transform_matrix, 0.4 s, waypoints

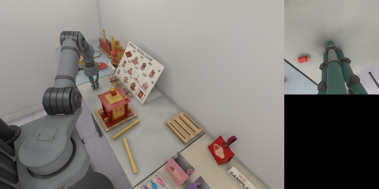R 395 513 765, 0 0 -100, 10 -99 0, 18. Base. Camera 162 -339 1505, 45 56 -70, 80 -59 5
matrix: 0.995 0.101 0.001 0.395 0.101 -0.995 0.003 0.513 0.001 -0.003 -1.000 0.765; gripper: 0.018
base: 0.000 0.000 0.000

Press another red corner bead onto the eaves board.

matrix: 0.995 0.101 0.001 0.395 0.101 -0.995 0.006 0.514 0.002 -0.006 -1.000 0.771; gripper: 0.009
base: 0.000 -0.001 0.000
